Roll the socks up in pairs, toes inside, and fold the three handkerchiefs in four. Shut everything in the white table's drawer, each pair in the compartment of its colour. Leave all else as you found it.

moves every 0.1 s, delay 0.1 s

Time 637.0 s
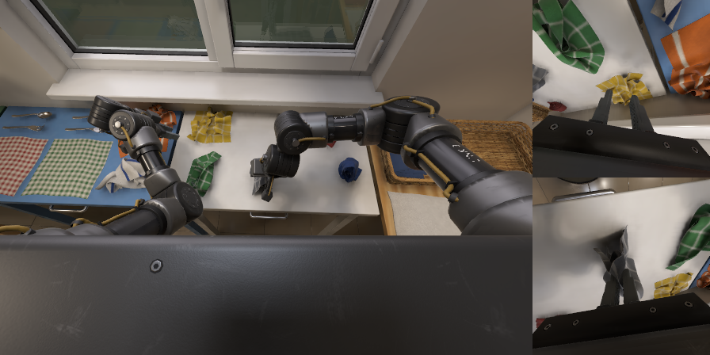C564 R496663335477592531403479492008e572589326 L417654369539585536431500573031e443626293 E500564

R512494496500500500500e513513491
R506498499e507507495
Re502503498
R500500500
hold
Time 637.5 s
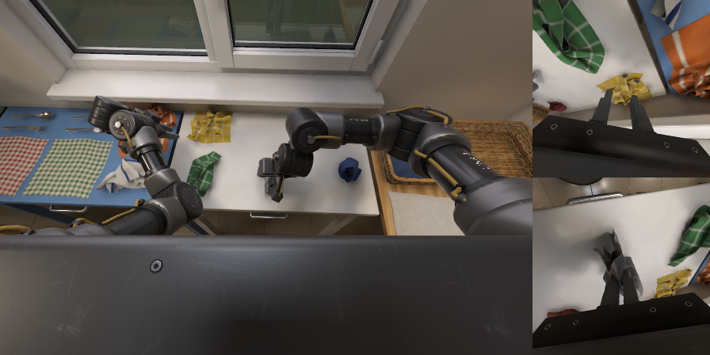C564 R501660333477592531403478492008e577593323 L417654369539585536431500573031e443626293 E500564

hold
hold
hold
hold
hold
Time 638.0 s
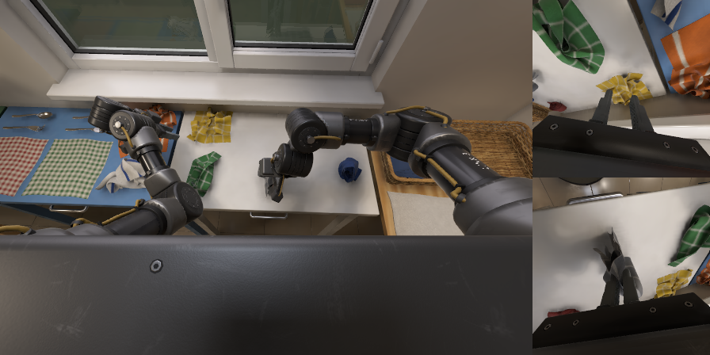C564 R501660333477592531403478492008e577593323 L417654369539585536431500573031e443626293 E500564

hold
hold
hold
R504503498500500501500
R508506495500501502500
R513509493500502503500
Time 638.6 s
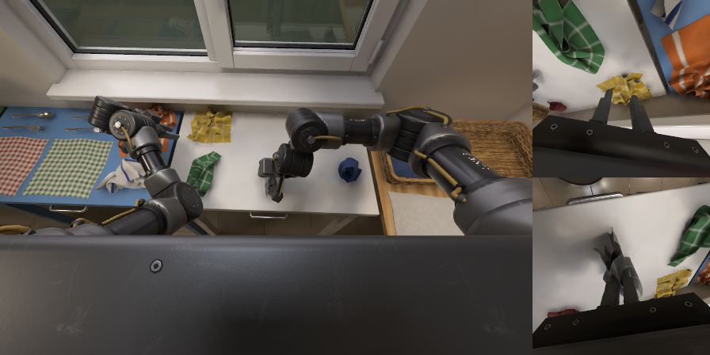C564 R502661333476592531403478492008e578594322 L417654369539585536431500573031e443626293 E500564

R516509493500502504500
R518509494500502504500
R519508495500502504500
R519507496500501504500
R519506497500501504500
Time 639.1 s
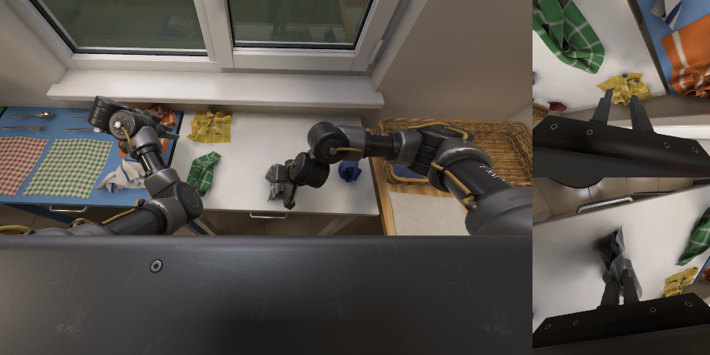C564 R510665330472591532404472496008e592599315 L417654369539585536431500573031e443626293 E500564

R519506496499502505500
R519507496499502505500
R519508497500502505500
R519509498500502505500
R518509498500501505500e527500479
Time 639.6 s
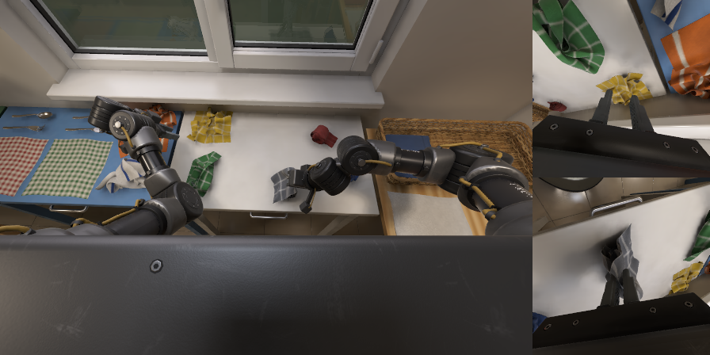C564 R520669328466588532407464499008e608602304 L417654369539585536431500573031e443626293 E500564

R518509498500501505500
R518510498500501505505
R518510498500501504500
R518510498500501504505
R518511498500501504500
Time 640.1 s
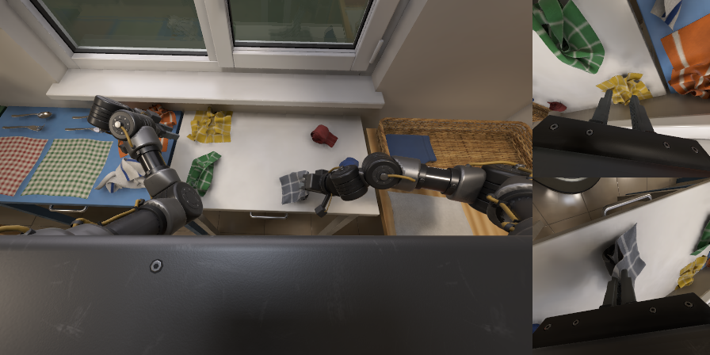C564 R530674327459585532410456501003e621601292 L417654369539585536431500573031e443626293 E500564

R518512499499501504500
R516511499500500504500
R513509500500500503500
R509506499
R505503500
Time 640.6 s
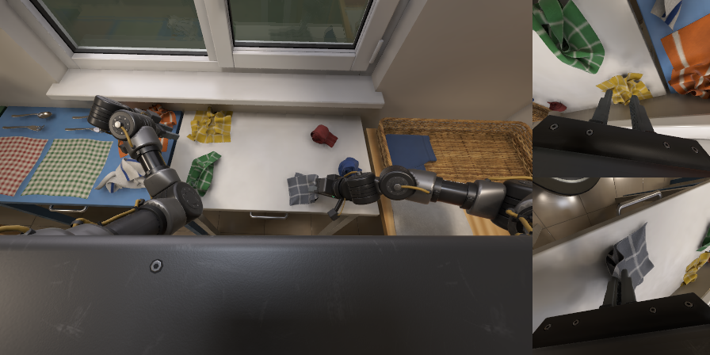C564 R539680326454583532413450502003e628601284 L417654369539585536431500573031e443626293 E500564

hold
hold
hold
R497498500500500500511
R495497500500500500522
R499497500
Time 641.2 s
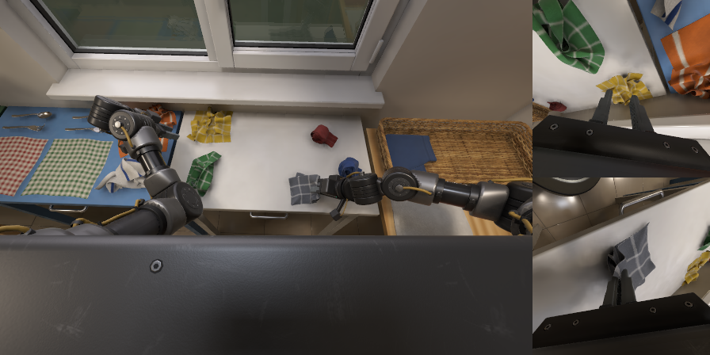C564 R540680326454583532413450503003e629601283 L417654369539585536431500573031e443626293 E500564

R505498499
R511499498
R513500498
R514500498
R514500499
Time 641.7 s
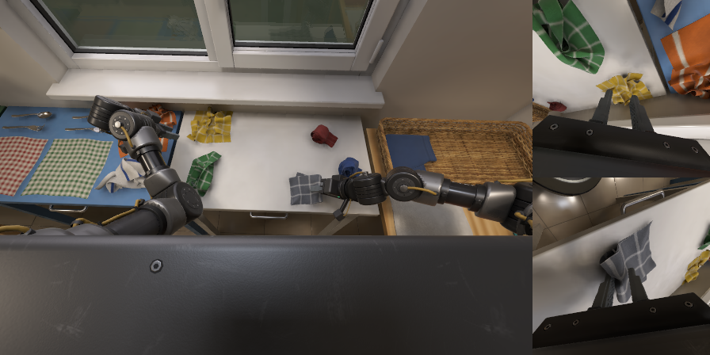C564 R543679326454583532413450503025e631599281 L417654369539585536431500573031e443626293 E500564

R514499499
R513499499
R511497498500500497500
R509494498500500493503e502491507
R505490499500500491500
